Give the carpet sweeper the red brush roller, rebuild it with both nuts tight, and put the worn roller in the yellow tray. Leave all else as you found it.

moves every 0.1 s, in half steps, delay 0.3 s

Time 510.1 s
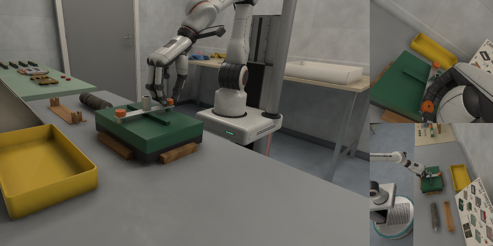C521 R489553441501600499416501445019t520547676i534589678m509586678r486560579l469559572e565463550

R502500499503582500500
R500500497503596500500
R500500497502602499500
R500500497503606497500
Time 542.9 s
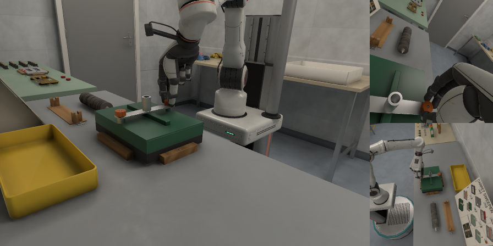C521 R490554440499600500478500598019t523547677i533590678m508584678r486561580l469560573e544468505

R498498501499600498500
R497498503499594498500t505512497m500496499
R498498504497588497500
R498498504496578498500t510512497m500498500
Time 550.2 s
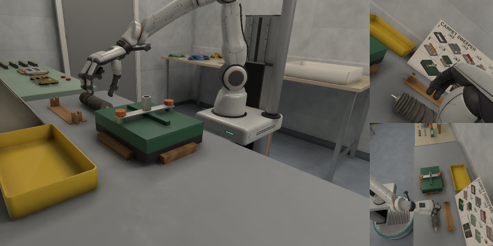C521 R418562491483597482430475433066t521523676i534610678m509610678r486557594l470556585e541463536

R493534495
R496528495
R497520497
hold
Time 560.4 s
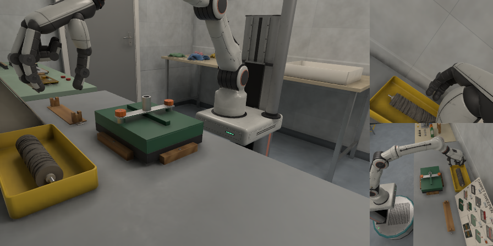C521 R432531384494600494425492434060t522526677i534607678m509607678r486557594l470555584e521480495

hold
hold
hold
hold
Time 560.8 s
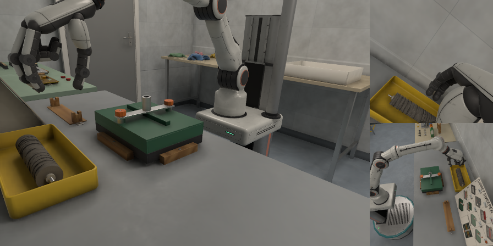C521 R432531384495600494425492434060t522526677i534607678m509607678r486557594l470555584e521480495

hold
hold
hold
hold
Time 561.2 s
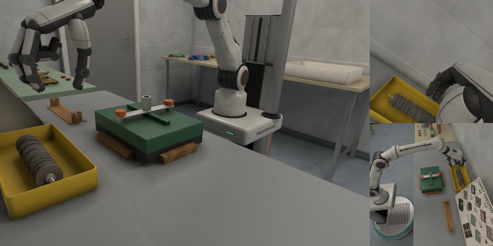C521 R432531384495600494425492434060t522526677i534607678m509607678r486557594l470555584e521480495

done
